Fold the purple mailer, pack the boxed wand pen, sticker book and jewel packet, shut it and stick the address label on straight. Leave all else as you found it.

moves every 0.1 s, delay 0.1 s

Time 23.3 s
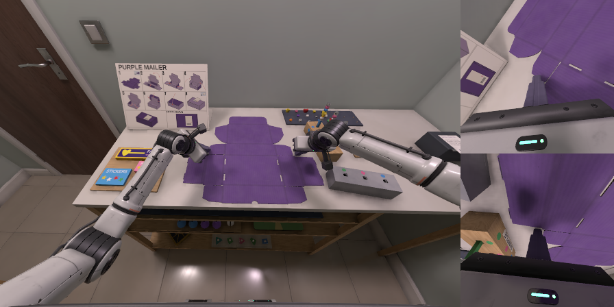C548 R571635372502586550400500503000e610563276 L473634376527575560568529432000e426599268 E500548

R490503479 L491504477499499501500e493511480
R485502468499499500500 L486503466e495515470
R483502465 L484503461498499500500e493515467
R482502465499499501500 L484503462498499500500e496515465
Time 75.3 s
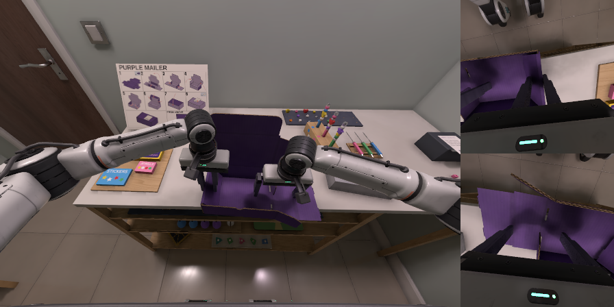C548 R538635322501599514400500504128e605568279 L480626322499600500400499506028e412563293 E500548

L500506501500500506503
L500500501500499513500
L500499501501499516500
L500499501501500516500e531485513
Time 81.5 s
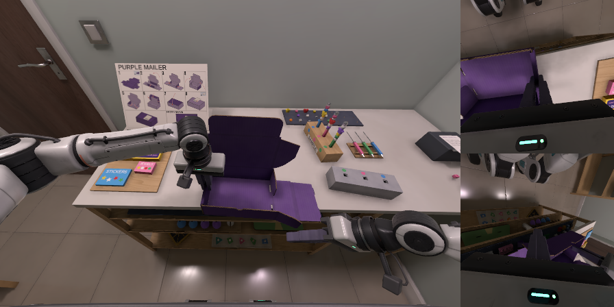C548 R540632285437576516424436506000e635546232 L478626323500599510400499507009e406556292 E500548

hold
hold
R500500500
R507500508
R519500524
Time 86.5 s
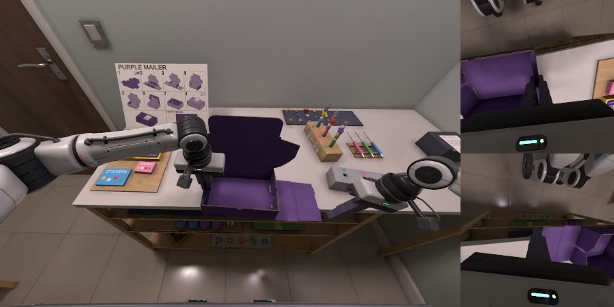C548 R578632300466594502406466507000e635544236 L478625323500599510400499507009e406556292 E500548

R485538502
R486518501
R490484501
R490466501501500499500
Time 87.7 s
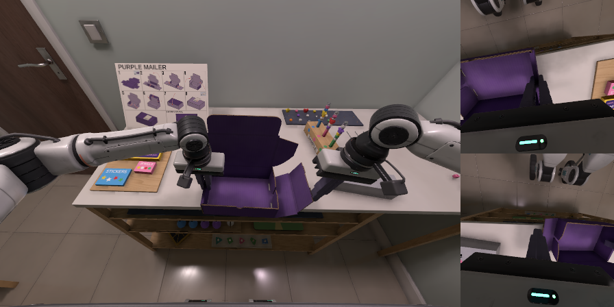C548 R554609308490599501401490508000e620552269 L477625323500599511400499506009e406556292 E500548

R458489517500500492530
R468495516500500496500
R480501514500500499540
R486508512500500500540
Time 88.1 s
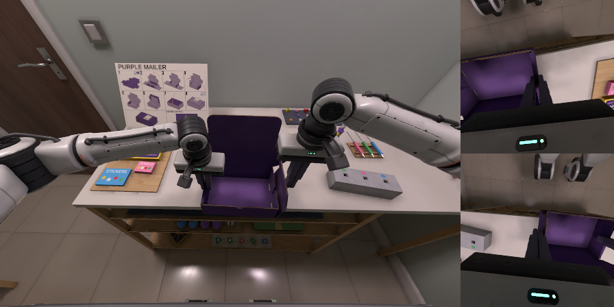C548 R539605315500600499400500508023e605553284 L478625323500599511400499506009e407556292 E500548

R486514509501500501522
R483517506501500501500
R483518504
R487518502e491505504
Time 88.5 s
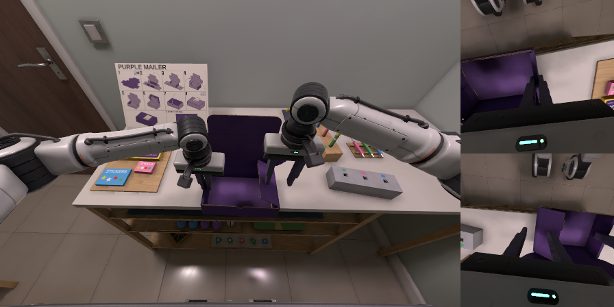C548 R533611318500600499400500508055e599557287 L478625323500599511400499506009e406556292 E500548

R493517500
R498514500
R501512500500500500493
R501513500
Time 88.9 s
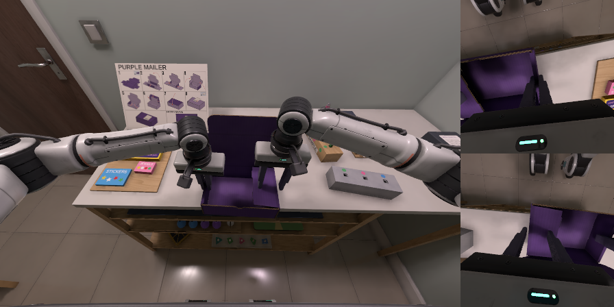C548 R530617318500600500400500508056e598559287 L478625323500599511400499507009e407556292 E500548

R501514500500500500487
R502514500
R501515500500500500490
R503515499
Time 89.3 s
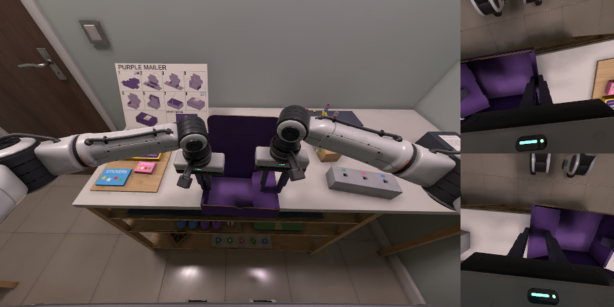C548 R531622318501600500400501508039e598561286 L478625323500599511400499507009e406556292 E500548

R502514499500500501489
R503512499
R502510499500500500503
R502504499499500494500
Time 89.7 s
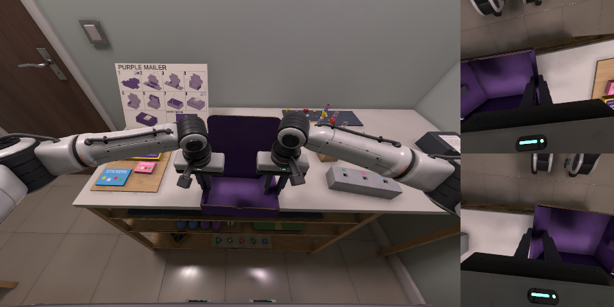C548 R533626318500600500400500508027e600562285 L478625323500599511400499507009e406556292 E500548

R502497499498500487505
R502496500499501484500
R503499500499501484496e473489518
R503500500499500485500e473484518
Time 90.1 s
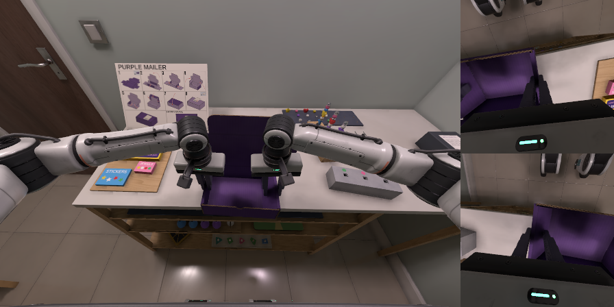C548 R534626318519598499402519508033e589560291 L478625323500599511400500507009e406556292 E500548

R503499501499500486490e476484515
R503499501e486487509
R505500500500501496490e496491504
Re498492503
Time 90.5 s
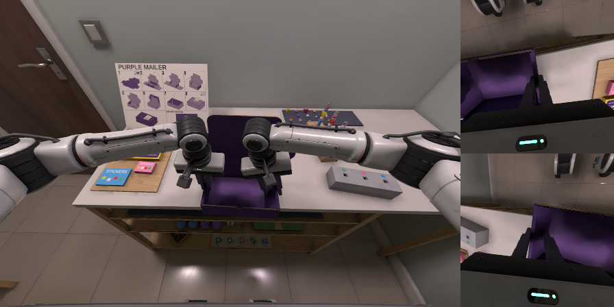C548 R535626318532595498405532507032e585554295 L478626323500599511400500507009e407556292 E500548

R505500500500501497490
R504500500500500497490
R504500500500500497490
R503500500499501497490
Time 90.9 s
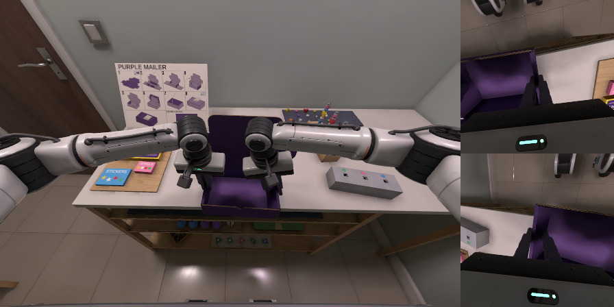C548 R536626318531595498405531507027e585553295 L478625323501599511400500507009e406556292 E500548

R502500500499501497490
R501501500500500497490
R501501500500500497490
R500501500500501498490
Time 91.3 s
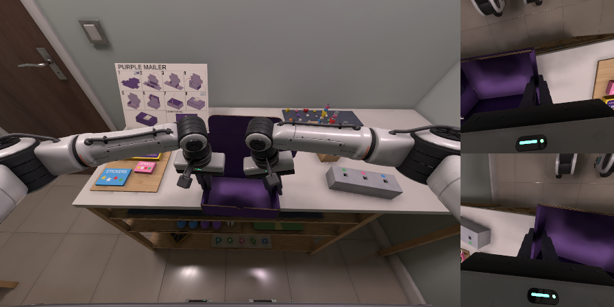C548 R536625318532595498406533507019e585553296 L478625323500599511400500507009e406556292 E500548

R499502500500501498494
R500504500
R500507500
R501510500
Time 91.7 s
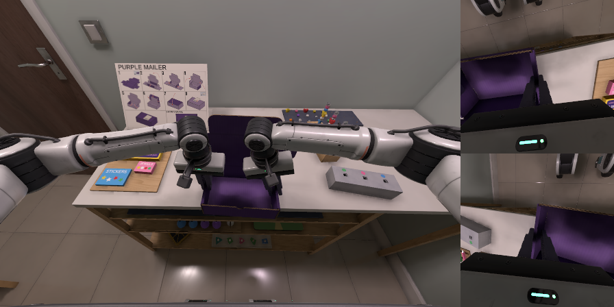C548 R536626318533594497406533507019e585553296 L478625323500599511400500507009e406556292 E500548

R501513500500500499500e496502501
R502514500500500500504
R502515500
R502515500499501499504
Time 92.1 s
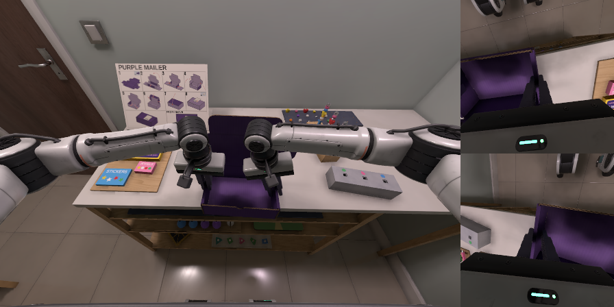C548 R537627318533594498406533507022e585552296 L478626323500599511400500507009e407556293 E500548

hold
R501512499500501499504
R501511499
hold
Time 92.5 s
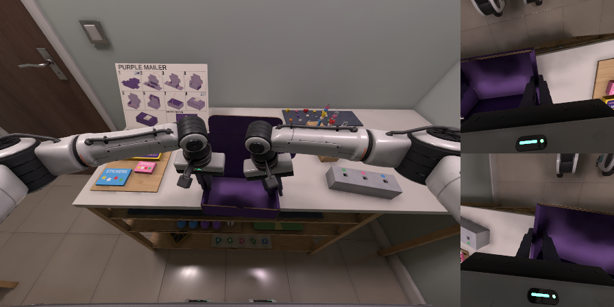C548 R537628318533594498406533507023e585553296 L478625323500599511400500507009e406556292 E500548

hold
R501501499499500499510
R500494499499500500509
R498485501501500506500
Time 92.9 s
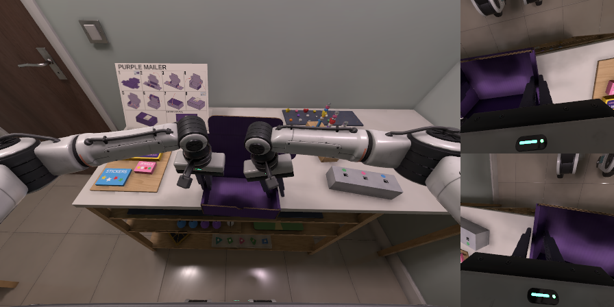C548 R537627318533594497406533507033e585553295 L478625323500599511400499507009e406556292 E500548

R496483501501500512500
R495483502501499515500
R495483502501499515500
R495483502501499515500
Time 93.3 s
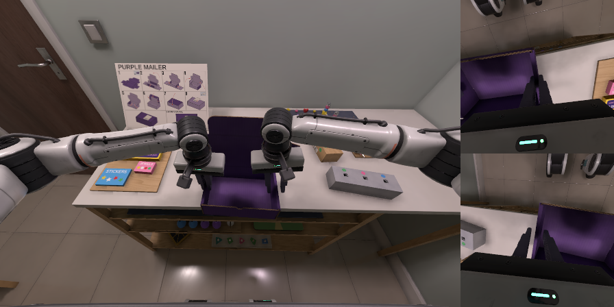C548 R535620318513599499401513506032e596550291 L478625323500599511400500507009e406556292 E500548

R493485502501499514500
R487491501500500509500
R483499501
R487509501
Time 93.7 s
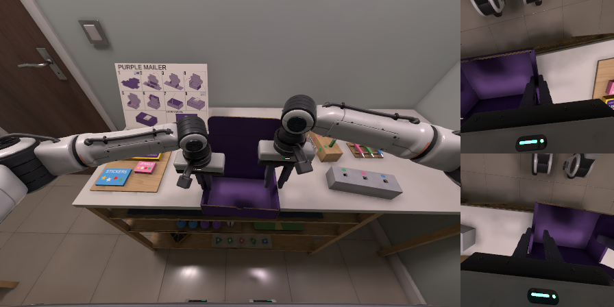C548 R530616319500600500400500506032e599550289 L478625323500599511400499507009e406556292 E500548

R495516500
R500513500
hold
R501502500
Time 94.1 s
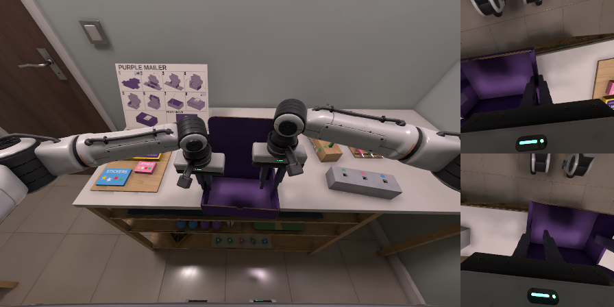C548 R529618319501600500400501506032e598551290 L478626323500599511400500507009e407556292 E500548

R503492500500498501497e506494498 L499501501
R512482500502492503500e517487492 L494501505500499500500
R522476500503486503500 L486500509500497500500
R526476500503483504500 L477500515500495500500
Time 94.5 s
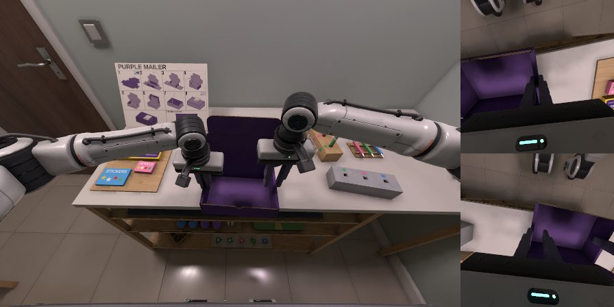C548 R534611319498600503400498495029e604547287 L475625324501599510400500506009e404556291 E500548

R526477500504483504500 L472500520500495501500e487493495
R526477500504483503500 L476500518500496501500e489493496
R525478500503482503500 L482500514500497501521
R522479501503482503500 L490501508
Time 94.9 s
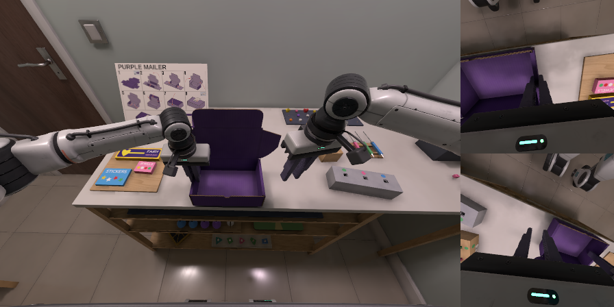C548 R545601319491599507405493468029e616542277 L465625332500599510400500500009e399554289 E500548

R519481502504483504500
R516483503504483504500 L499498500
R514485503504482503500 L500491500500500500500
R513485504504482503500 L500474500
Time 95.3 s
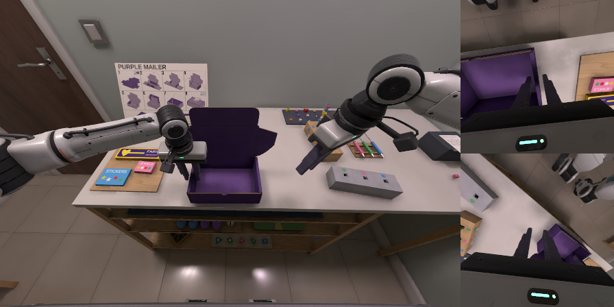C548 R552593320483598509418491444029e622540268 L464623332500599510400500500030e399553289 E500548

R512486504504483503500 L498462499500501500537
R511487504504483503500 L486469495499507501500
R509487504503482504500 L473486490498514502500
R508487505503482504500 L466494488497517502500
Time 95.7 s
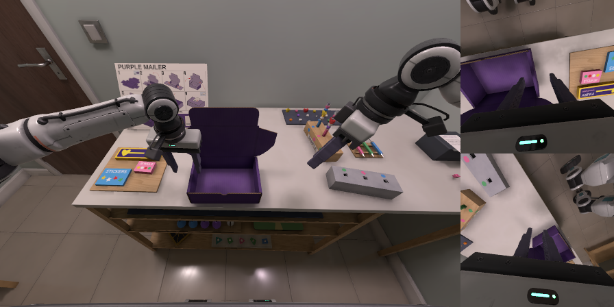C548 R557587322475596509436490424029e625539264 L458612330499600509401499510067e393548287 E500548

R508488505504483503500 L466495487497518502500
R508489504504483503500 L467495489498518503500e477491482
R508489504504482503500 L467496492498517503500e480490483
R507489505504482504500 L469497497497517503500
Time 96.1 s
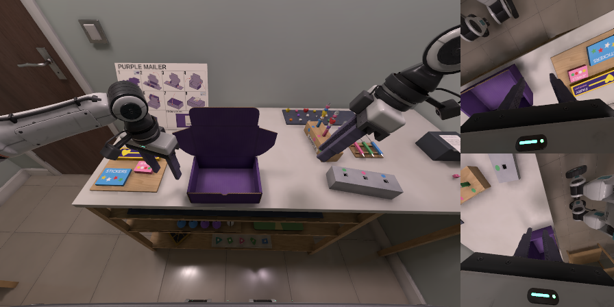C548 R560582324468594507459492409029e626539262 L444609326498600507407496536067e383544279 E500548

R507489505504483504500 L471498500497517502500
R508489505504483503500 L472499505498517502500
R507488505504483503500 L474500509498517502500
R506488505504482504500e498497504 L477501514498518503500
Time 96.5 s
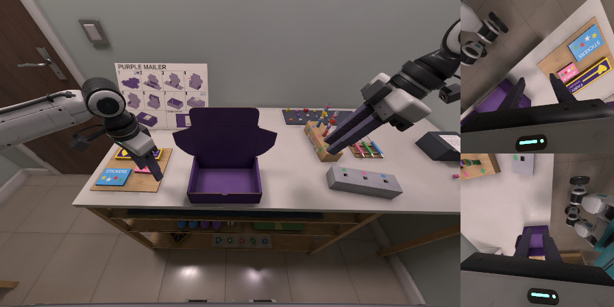C548 R564577326461592503485496401029e626539263 L432609327497600504420495559067e379543274 E500548

R507490505504484504500e498496504 L478502519498518503500
R505494503503490502500 L479503522498517503500
L480504524498517503500
L481505526498518502500
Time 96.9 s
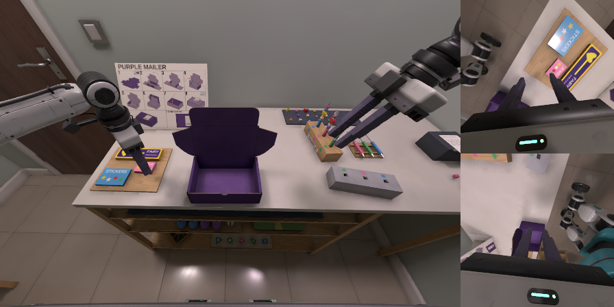C548 R565574327457590500501500400029e626538264 L422610336494600501438495579067e381543276 E500548

R500500500 L481505527498518502500
L482504527499517503500
L482504527499517503500
L481504528499518502500
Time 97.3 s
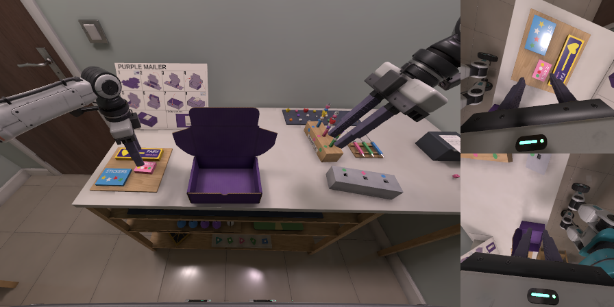C548 R565574327457591500500500400029e626538263 L414612348491600500461497592067e386543281 E500548

L481504528499518502500
L481504527499517503500
L481504527499517503500
L481504528498518503500
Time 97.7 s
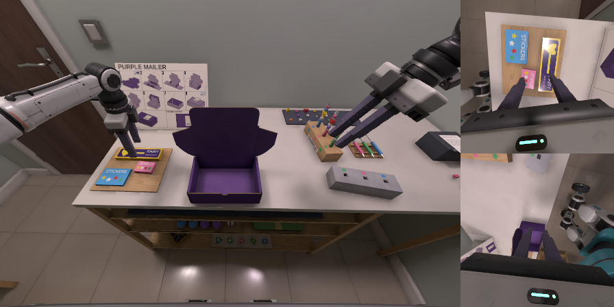C548 R565574327458591500500500400029e626538263 L406614360488599499487499599067e394543288 E500548

L483504527499517503500
L490503517500510502500
hold
L499500501501501500500
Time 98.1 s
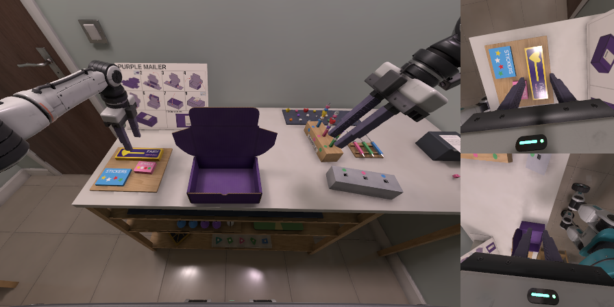C548 R565574327458591500500500400029e626538263 L401615367486599500502501600067e402543293 E500548

hold
hold
hold
hold
L499499499
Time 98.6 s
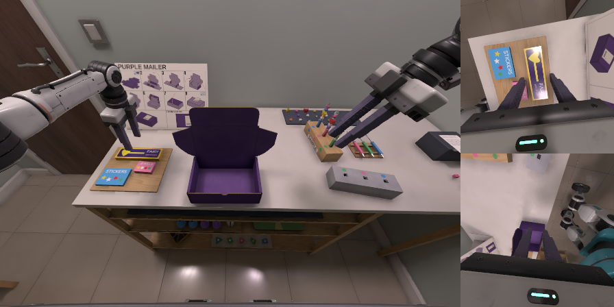C548 R565574327457590500500500400029e626538263 L401615367486599500503500600067e401543292 E500548

L499499498
hold
hold
hold
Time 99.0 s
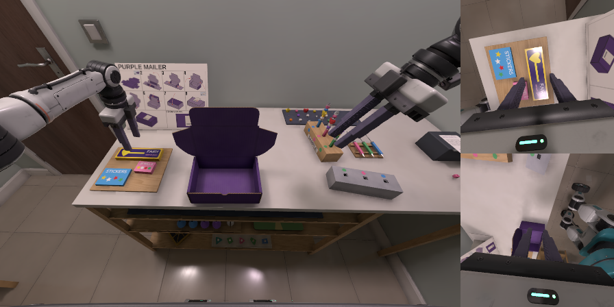C548 R565574327457590500500500400029e626538263 L401615366486599500503500600067e401543292 E500548

L499515499
L498530497e501510500
L498537497
L498534498
